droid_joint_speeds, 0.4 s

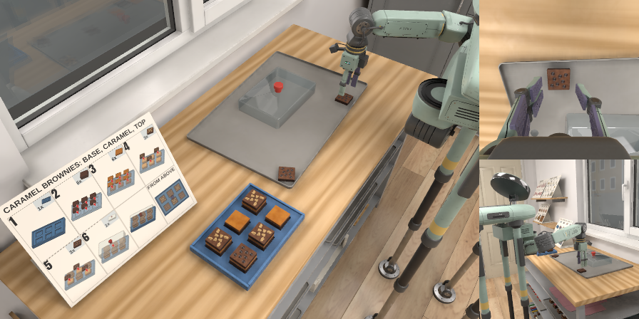R joints 106 105 -76 127 -69 91 34, 507 -227 66, 0 0 -100, 19 98 0, 60. Torso joints 609. Base. Camera 340 1008 989, 29 -61 -74, -90 -43 0

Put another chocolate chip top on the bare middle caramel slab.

[0.00, -0.01, -0.02, 0.01, -0.02, -0.01, 0.00, 0.50, 0.000, 0.000, 0.000, 0.000]
